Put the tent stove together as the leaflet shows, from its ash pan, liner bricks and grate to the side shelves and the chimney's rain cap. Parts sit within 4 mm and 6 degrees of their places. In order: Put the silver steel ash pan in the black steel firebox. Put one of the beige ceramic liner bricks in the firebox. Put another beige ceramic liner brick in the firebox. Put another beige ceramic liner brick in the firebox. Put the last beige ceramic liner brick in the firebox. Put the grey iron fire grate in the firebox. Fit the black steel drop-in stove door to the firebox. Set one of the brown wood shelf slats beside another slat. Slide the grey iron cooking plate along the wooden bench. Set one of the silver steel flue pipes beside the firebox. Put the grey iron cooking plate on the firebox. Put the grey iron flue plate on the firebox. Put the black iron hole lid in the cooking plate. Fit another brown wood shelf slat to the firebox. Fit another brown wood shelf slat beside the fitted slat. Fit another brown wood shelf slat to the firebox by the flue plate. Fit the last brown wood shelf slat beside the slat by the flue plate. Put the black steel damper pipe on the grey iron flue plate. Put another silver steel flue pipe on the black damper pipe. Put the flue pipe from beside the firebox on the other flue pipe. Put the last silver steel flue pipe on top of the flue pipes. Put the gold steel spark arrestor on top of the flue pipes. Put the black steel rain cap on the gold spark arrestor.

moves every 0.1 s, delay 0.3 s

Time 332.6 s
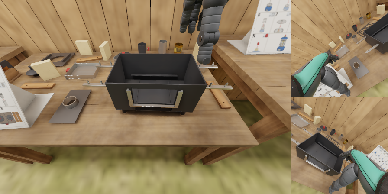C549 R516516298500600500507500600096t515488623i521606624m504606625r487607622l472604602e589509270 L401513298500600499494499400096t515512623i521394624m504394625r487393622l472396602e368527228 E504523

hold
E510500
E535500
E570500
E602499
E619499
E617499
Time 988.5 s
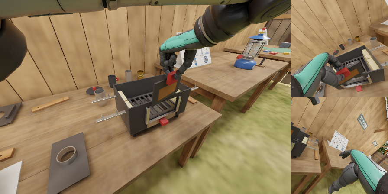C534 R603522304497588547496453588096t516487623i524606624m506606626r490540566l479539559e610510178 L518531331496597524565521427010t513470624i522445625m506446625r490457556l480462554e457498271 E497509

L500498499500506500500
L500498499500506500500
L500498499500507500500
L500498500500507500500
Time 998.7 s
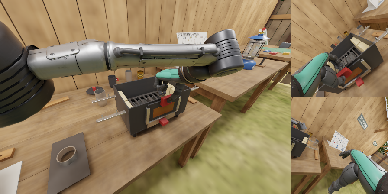C534 R603522304497588547496453588096t516487623i524606624m506606626r490540566l479539559e611510178 L516554333484598513542519411030t515476624i524431625m506431625r490459565l478461559e452512278 E497509

E502500
E517509
E546524
E581543
E612559
E630569
E632570
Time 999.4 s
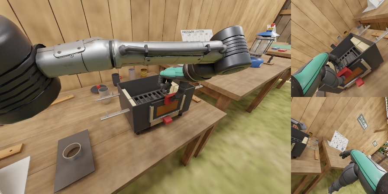C536 R607521299500588547500453588096t516487623i524606624m506606626r490540566l479539559e608509173 L521554333485598514537519409030t515476624i524431625m506431625r490459565l478461559e455511281 E500510

E617562
E587546
E551527
hold
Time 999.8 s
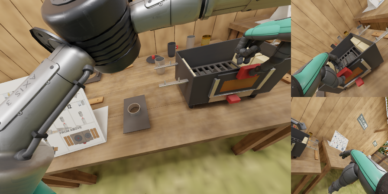C547 R629517246520588542538453580096t516487623i524606624m506606626r490540566l479539559e575505132 L566549314492598519495519402030t515476624i524431625m506431625r490459565l478461559e484507296 E528525

hold
hold
hold
hold
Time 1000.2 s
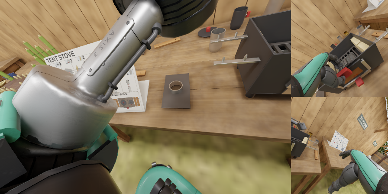C549 R629515210531588535559453565096t516487623i524606624m506606626r490540566l479539559e546503116 L588547292498598521467519407030t515476624i524431625m506431625r490459565l478461559e504505298 E545534

hold
L500495500t500505500i500495500m500495500
L499491500t500510500i500489500m500489500
L499484499t500511500i500489500m500489500
L499480499
L500474499e499487493
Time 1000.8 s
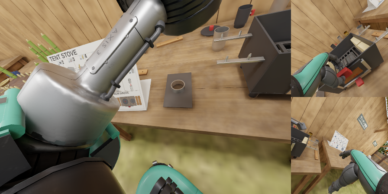C549 R629515209531588535560453565096t516487623i524606624m506606626r490540566l479539559e545503115 L589547292498598521466519408032t515477624i524430625m506429625r490459565l478461559e505505298 E546534

L500472500
L500480500
hold
hold
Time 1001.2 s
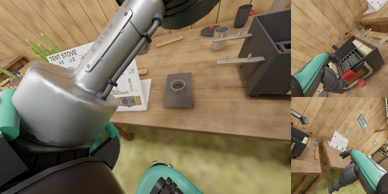C549 R629515209531588535560453565096t516487623i524606624m506606626r490540566l479539559e545503115 L588539291498598521466519408053t515487624i524419625m506419625r490459565l478461559e504502297 E546534

hold
hold
hold
R499496499 L499496499
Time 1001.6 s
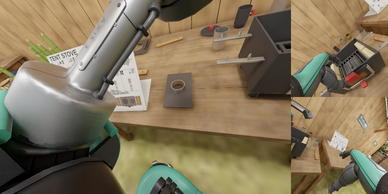C549 R629515209531588535560453565096t516487623i524606624m506606626r490540566l479539559e545503115 L589534292498598521466519408054t515488624i524419625m506419625r490459565l478461559e504499296 E546534

R498489499e504499495 L499488499501501499500e502505501
R498479498501500499500e507492492 L499478499e502505500
R498471497e507483491 L498471499e502500495
R498470498e508478493 L498469498e502497491
R499473500e507476495 L499473499e501494490
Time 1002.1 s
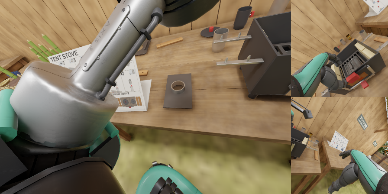C549 R629515209532588535560453565096t516487623i524606624m506606626r490540566l479539559e545506115 L589534292499598521465520408054t515488624i524419625m506419625r490459565l478461559e505503296 E546534

R500478501e505476495 L501478501e499491490
R501480501e504476495 L501481501e498490490
R500480501e504475496 L500481501e498490489
R500480501e504474496 L500481500e499491488
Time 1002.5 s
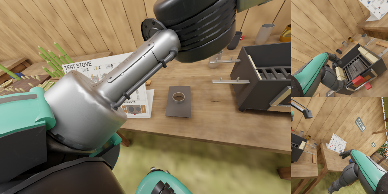C547 R633517211533588535561452563096t516487623i524606624m506606626r490540566l479539559e551512117 L594536295499598521464520409054t515488624i524419625m506419625r490459565l478461559e511516299 E546534

R501482501e503473497 L501483501e499494487
R502488502499500500500e503474497 L501489501500500500500e499498487
Re502482498 L501498502e501506490
R501500501 L501502502e501509494
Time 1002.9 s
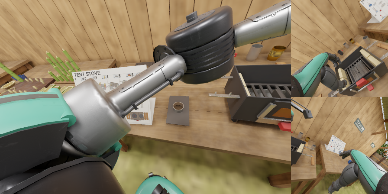C545 R637522215533588535562452563096t516487623i524606624m506606626r490540566l479539559e556515119 L600541299500598521463520409054t515488624i524419625m506419625r490459565l478461559e515524299 E546534

R500502501
R500499501500500500500 L500499501500500500500
hold
L499497499
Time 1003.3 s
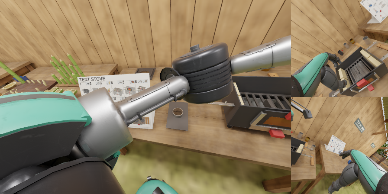C544 R640528217533588534562453563096t516487623i524606624m506606626r490540566l479539559e559515121 L603547301499598521462519409054t515488624i524419625m506419625r490459565l478461559e518533297 E546534

B502499499
B506497496
B512493492
L502501501 B518490489
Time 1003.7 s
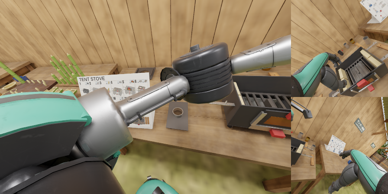C544 R640527217533588534562453563096t516487623i524606624m506606626r490540566l479539559e559515120 L603546301499598521462519409054t515488624i524419625m506419625r490459565l478461559e518533297 E546534

B523487486
B528485483
B532483481
B536481478
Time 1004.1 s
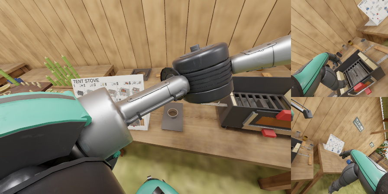C544 R640527217533588534562453563096t516487623i524606624m506606626r490540566l479539559e558515120 L603546301499598521462519409054t515488624i524419625m506419625r490459565l478461559e517533297 E546534

B538479476
B540478475
B541477475
B542476474
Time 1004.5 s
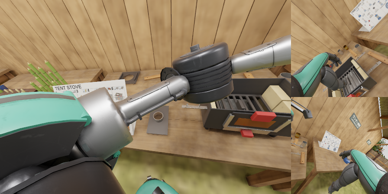C544 R640527217533588534562453563096t516487623i524606624m506606626r490540566l479539559e558515120 L603546301499598521462519409054t515488624i524419625m506419625r490459565l478461559e515533296 E546534

B542477475
B541478475
B539479476
B536480478
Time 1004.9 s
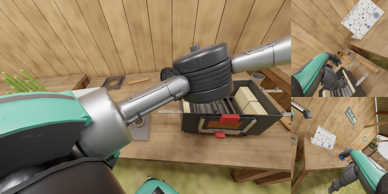C544 R640527217533588534562453563096t516487623i524606624m506606626r490540566l479539559e557515120 L603546301499598521462519409054t515488624i524419625m506419625r490459565l478461559e515533296 E546534

B532482481
B528485483
B524487485
B519490488
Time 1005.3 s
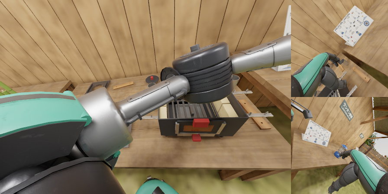C544 R640527217533588534562453563096t516487623i524606624m506606626r490540566l479539559e557515120 L603546301499598521462519409054t515488624i524419625m506419625r490459565l478461559e515533296 E546534

B513493492
B507497496
hold
hold
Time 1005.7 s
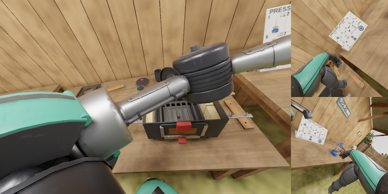C544 R640527217533588534562453563096t516487623i524606624m506606626r490540566l479539559e558515120 L602546301499598521462519409054t515488624i524419625m506419625r490459565l478461559e516533296 E546534

hold
hold
hold
L488503507500499500500e492500515
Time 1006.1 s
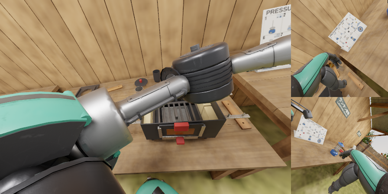C544 R640527217533588534562453563096t516487623i524606624m506606626r490540566l479539559e559515120 L603546301499598521462519409054t515488624i524419625m506419625r490459565l478461559e518533297 E546534

L475506515499498500500e482500531
L462509523499497500500e472499543
L455512528498496500500e464497546
L449514532498495500500e456494547
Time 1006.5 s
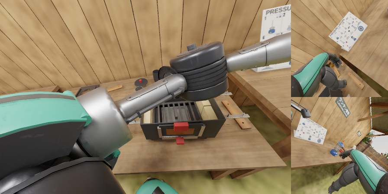C544 R640527217533588534562453563096t516487623i524606624m506606626r490540566l479539559e559515121 L600547303499598521463519409054t515488624i524419625m506419625r490459565l478461559e517533299 E546534

L445515533498495501500e450493545
L442516534498495501500e445489541
L442516535498495501500e440481535
L442516535497494501500e436474528
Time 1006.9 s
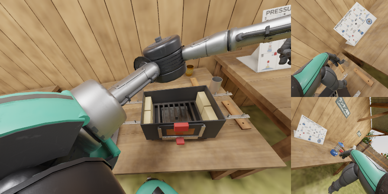C544 R640527217533588534562453563096t516487623i524606624m506606626r490540566l479539559e559515120 L582553314499598519468518407054t515488624i524419625m506419625r490459565l478461559e503532317 E546534

L442517535497494501500e436479521
L442516535497494500500e437494516
L443516535498495500500e438505511
L443517535498495500500
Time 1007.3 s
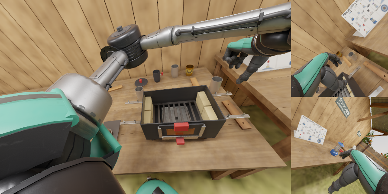C544 R640527217533588534562453563096t516487623i524606624m506606626r490540566l479539559e559515120 L558560328498599517475516404054t515488624i524419625m506419625r490459565l478461559e479525331 E546534

L443516535498495501500
L443516534498495501500
L444516534499495500500
L444516534499495499500
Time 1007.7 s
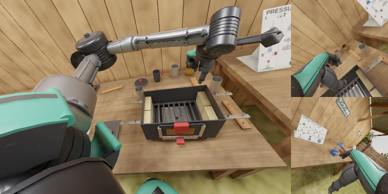C544 R640527217533588534562453563096t516487623i524606624m506606626r490540566l479539559e559515120 L535566343498599513482513402054t515488624i524419625m506419625r490459565l478461559e453526336 E546534

L443516535498495500500
L443516535498495500500
L443516535499494500500
L444516534499494499500
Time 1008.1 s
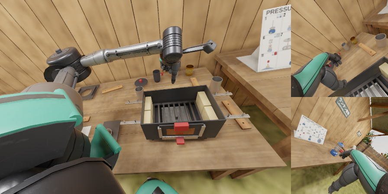C544 R640527217533588534562453563096t516487623i524606624m506606626r490540566l479539559e559515120 L512573357497599511489511401054t515488624i524419625m506419625r490459565l478461559e427531332 E546534

L444515535499495499500
L444516535499495500500
L443516535499495500500e475501476
L443516534499495499500e479503477
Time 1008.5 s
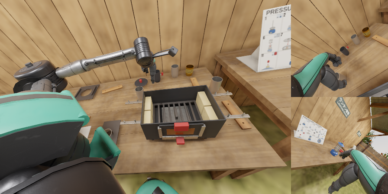C544 R640527217533588534562453563096t516487623i524606624m506606626r490540566l479539559e559515120 L488580371497600508497508400054t515488624i524419625m506419625r490459565l478461559e407533321 E546534

L443516534499495499500
L443516534499495499500
L444516535499495499500
L444516535499495499500
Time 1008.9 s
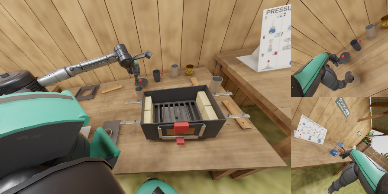C544 R640527217533588534562453563096t516487623i524606624m506606626r490540566l479539559e559515120 L465587385497600506503506400054t515488624i524419625m506419625r490459565l478461559e396533311 E546534

L444516535499494499500e499501499
L443516534499494499500e502502503
L444516535499495499500e505503507
L445518534499495500500e509503512
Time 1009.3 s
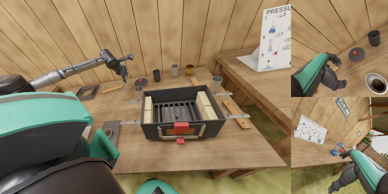C544 R640527217533588534562453563096t516487623i524606624m506606626r490540566l479539559e559515120 L442594399498600503510503401054t515488624i524419625m506419625r490459565l478461559e393533306 E546534

L447518534500495500500
L452520530500496500500
L459522526500496499500
L471524519500497499500
